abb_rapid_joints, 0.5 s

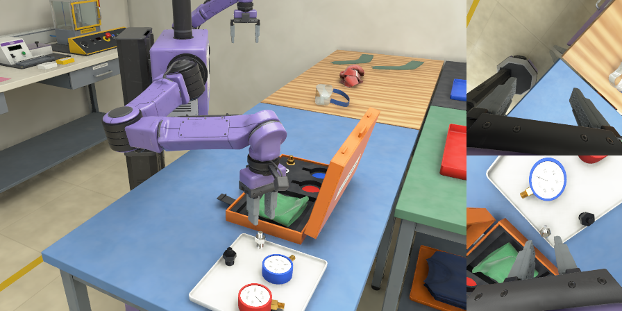R joints 105 122 82 107 -56 -119 -94, 263 -619 93, 0 0 -100, -87 -50 0, 35. L joints 84 106 134 127 11 -165 13, 279 420 292, 0 0 -100, 100 0 0, 94. Torso joints 707. Base. Camera 175 -1412 643, 3 89 -45, 100 -3 0
T_ROB_R: MoveAbsJ [104.9,121.8,81.8,107.2,-55.6,-119.3,-93.8], vmax, fine, tool0;
T_ROB_R: g_MoveTo 35.2;
T_ROB_L: MoveAbsJ [83.9,106.5,133.6,126.5,11.3,-164.6,12.5], vmax, fine, tool0;
T_ROB_L: g_MoveTo 94.0;
Set_torso [707.4];
Set_base [0.0,0.0,0.0];

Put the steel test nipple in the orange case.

T_ROB_R: MoveAbsJ [106.4,122.1,77.1,106.4,-60.2,-114.4,-97.0], vmax, fine, tool0;
T_ROB_L: MoveAbsJ [83.8,106.5,133.8,126.5,11.3,-164.6,12.6], vmax, fine, tool0;
